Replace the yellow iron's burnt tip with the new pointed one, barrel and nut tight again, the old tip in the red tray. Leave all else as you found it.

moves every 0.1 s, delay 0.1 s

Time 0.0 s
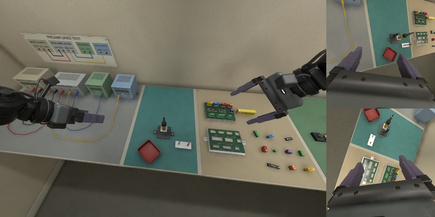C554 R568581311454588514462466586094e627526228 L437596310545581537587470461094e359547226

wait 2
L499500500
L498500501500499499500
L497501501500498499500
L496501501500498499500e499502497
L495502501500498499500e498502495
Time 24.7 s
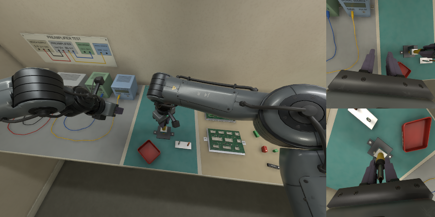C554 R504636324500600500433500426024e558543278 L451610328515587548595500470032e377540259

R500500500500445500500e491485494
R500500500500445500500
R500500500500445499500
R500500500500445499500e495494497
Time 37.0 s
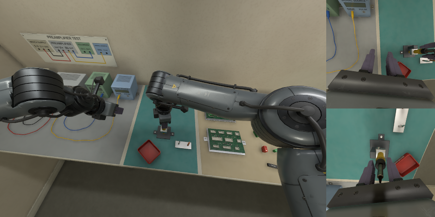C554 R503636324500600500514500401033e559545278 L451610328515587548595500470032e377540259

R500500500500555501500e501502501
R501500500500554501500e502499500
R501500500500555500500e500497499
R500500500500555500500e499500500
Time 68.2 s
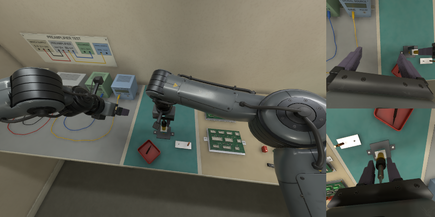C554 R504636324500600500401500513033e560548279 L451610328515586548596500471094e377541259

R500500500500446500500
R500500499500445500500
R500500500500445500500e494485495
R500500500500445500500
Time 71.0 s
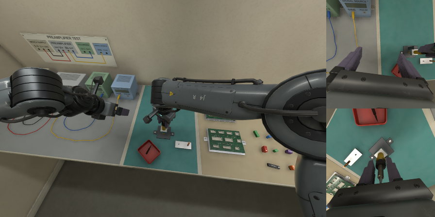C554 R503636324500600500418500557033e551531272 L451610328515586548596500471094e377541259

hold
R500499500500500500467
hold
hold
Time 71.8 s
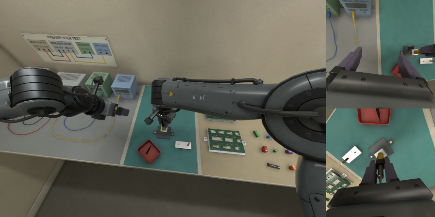C554 R504636324500600500416500554024e551531272 L451610328515586548596500471094e377541259

R500500500500523500500
R500500500500544500500
R500501500500553500500
R500501500500555500500
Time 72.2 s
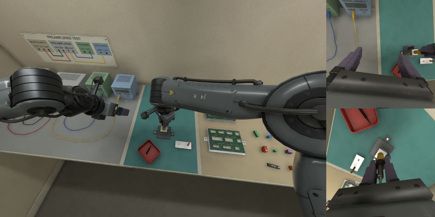C554 R503636324500600500448500585024e553533273 L451610328515586548596500471094e377541259

R500501500500555500500
R500501500500555500500
R500501499500554501500
R500501499500555501500
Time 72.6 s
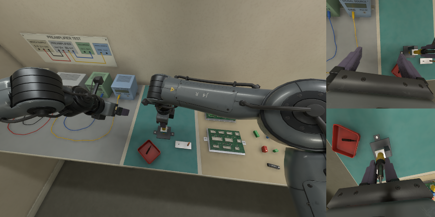C554 R503636324500600500518500598024e556540276 L451610328515586548596500471094e377541259

R500501499499555500500
R500501499499554500500e502507502
R500501499500555500500
R500501499500555500500e501501500
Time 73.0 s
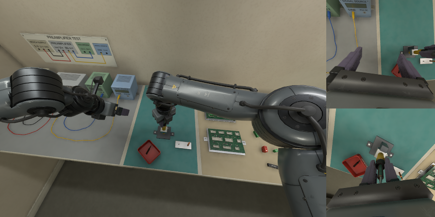C554 R504636324500600500590499543024e559545278 L451610328515586548596500471094e377541259

R500501499500554501500e500497499
R500501499500554500500e501500500
R500501499500555500500e501503501
R500501499500556501500e501499500
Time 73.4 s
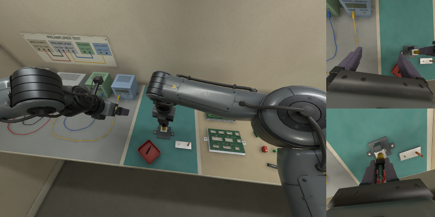C554 R504636324500600500593500463024e559546278 L451610328515586548596500471094e377541259

R500501499500555501500e501499500
R500500499500554500500e501501500
R499500499500555500500e501501500
R499500499500555501500e501500500
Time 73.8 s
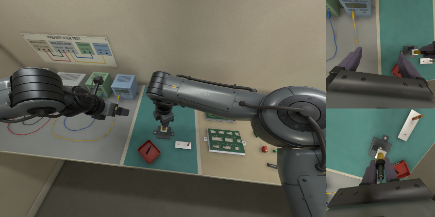C554 R504636324500600500535500406024e559545278 L451610328515586548596500471094e377541259

R499500499500555501500e501499500
R500500499500555500500e501500500
R500500500500555500500e500500500
R500500500500555500500e500500500
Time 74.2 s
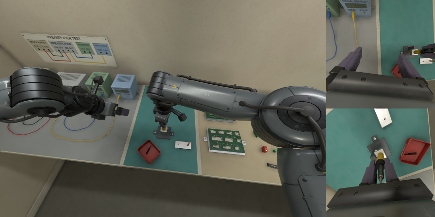C554 R504636324500600500453500412024e559546278 L451610328515586548596500471094e377541259

R500500500500555500500e500500500
R500500500500555500500e501503501
R500500500500555500500
R500500500500551500510e504511503
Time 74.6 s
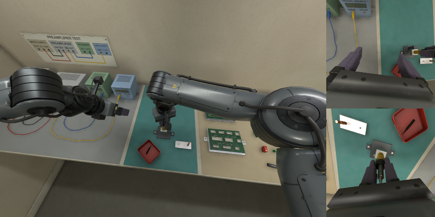C554 R504636324500600500406500465024e559546279 L451610328515586548596500471094e377541259

R500500500500531500509
R500500500500511500500
hold
hold
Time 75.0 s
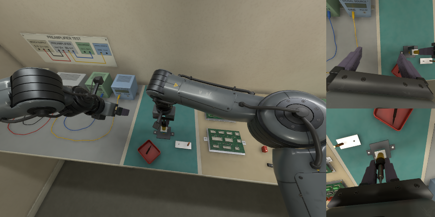C554 R504636324500600500401500514026e560549280 L451610328515586548596500471094e377541259

hold
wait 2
R500500500500477500500
R500500500500454500500e496489497
R500500500500446500500
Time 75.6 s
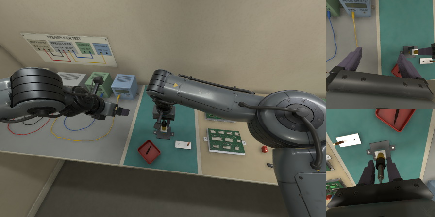C554 R504636324500600500400500500033e560549279 L451610328515586548596500471094e377541259

R500500500500445500500e495484495
R500500500500445500500
R500500500500445500500
R500500500500445500500e494485494
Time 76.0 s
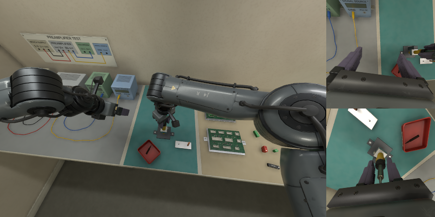C554 R504636324500600500433500426033e557542277 L451610328515586548596500471094e377541259

R500500500500446500500
R500500500500446500500
R500500500500445500500
R500500500500445500500e496493496
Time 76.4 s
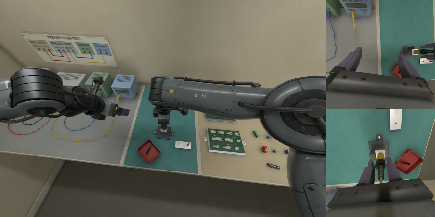C554 R503636324500600500509500400033e554536275 L451610328515586548596500471094e377541259

R500500500500445500500e500499499
R500500500500445500500e502500500
R500500500500446500500e501500500
R500500500500445500500e501499499
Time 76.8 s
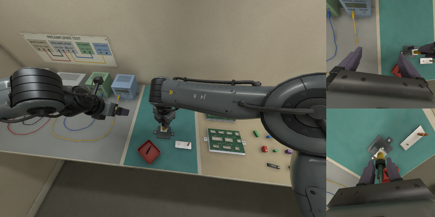C554 R503636324500600500574500432033e553535274 L451610328515586548596500471094e377541259

R500500500500445500500e500498499
R500499500500445500500e501500500
R500500500500445500500e501500500
R500500500500445500500e500500500
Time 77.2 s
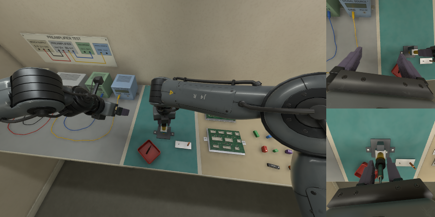C554 R504636324500600500600500509033e553535274 L451610328515586548596500471094e377541259

R500500500500445500500e500500500
R499500500500445500500e501501500
R500500500500445500500e500500500
R500500500500445500500e500498499
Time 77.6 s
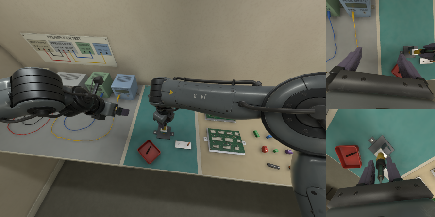C554 R503636324500600500551500586033e553534274 L451610328515586548596500471094e377541259

R500500500500446500500e500499500
R500500500500445500500e501501501
R500500500500445500500e501501500
R500500500500445500500
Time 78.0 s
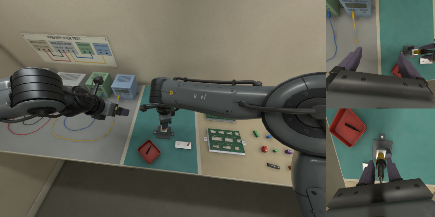C554 R504636324500600500471500596033e553534274 L451610328515586548596500471094e377541259

R500500500500449500500e494493496
R500500500500468500500
R500500500500489500500
hold
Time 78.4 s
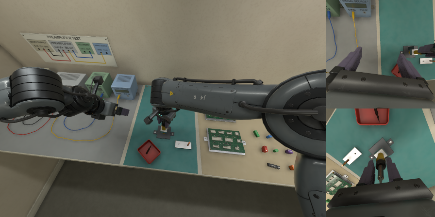C554 R503636324500600500417500555033e552532273 L451610328515586548596500471094e377541259

R500500500500500500467
hold
hold
hold
hold
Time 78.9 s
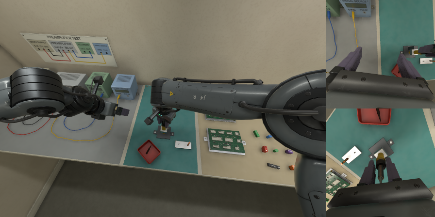C554 R503636324500600500416500554024e552532273 L451610328515586548596500471094e377541259

hold
R500500500500504500500
R500500500500524500500
R500500500500544500500
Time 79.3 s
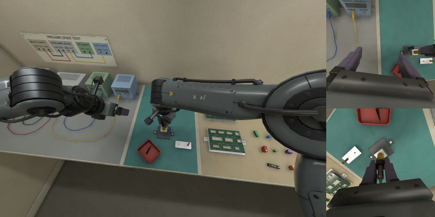C554 R503636324500600500417500556024e552532273 L451610328515586548596500471094e377541259

R500500500500553500500
R500500500500555500500
R500500500499555500500
R501500500499555501500
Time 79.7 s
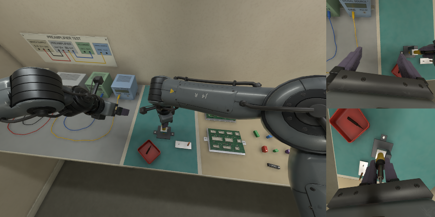C554 R503636324500600501477499597023e555538275 L451610328515586548596500471094e377541259

R501500499500555501500
R501500499500555500500
R500500499499555500500e503512504
R500500499499555500500e500506502
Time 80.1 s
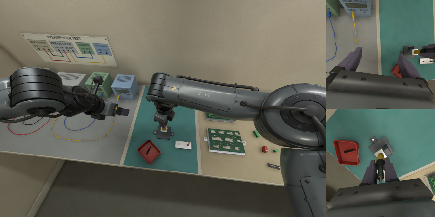C554 R503636324500600501557500583023e559544278 L451610328515586548596500471094e377541259

R500500499499554500500e500500500
R500500499500554500500e500500500
R500500499500555500500e499500500
R500500499500555501500e500499500
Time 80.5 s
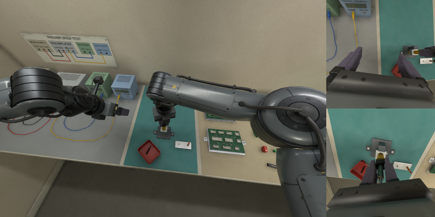C554 R504636324500600501599500514023e559546279 L451610328515586548596500471094e377541259

R500500499500555501500e501499500
R500500499500555501500e501499500
R500500499500555501500e501499500
R499500499500554500500e501501500
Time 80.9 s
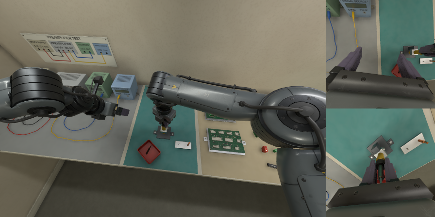C554 R504636324500600500583500444023e559546278 L451610328515586548596500471094e377541259

R499500499500554500500e500500500
R499500499500555501500e501499500
R499500499500555500500e502501500
R499500499500555500500e501501500
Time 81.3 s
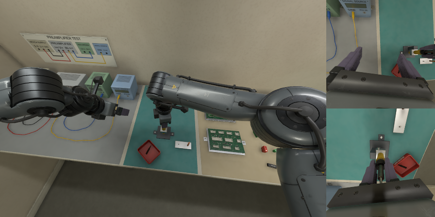C554 R504636324500600500504500400023e559546279 L451610328515586548596500471094e377541259

R499500500500555500500e500498499
R499500500500555500500e501501500
R499500500500555500500e501500500
R499500500500555500500
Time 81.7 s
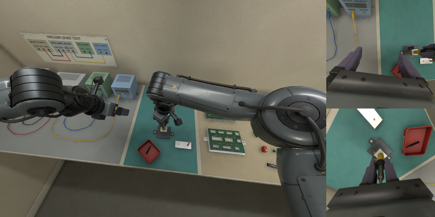C554 R504636324500600500428500430023e559546279 L451610328515586548596500471094e377541259

R499500500500555500500e503509502
R500500500500551500510
R500500500500531500500
R500500500500511500500
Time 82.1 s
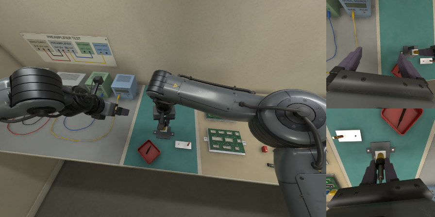C554 R504636324500600500400500495023e560549279 L451610328515586548596500471094e377541259

hold
hold
hold
hold
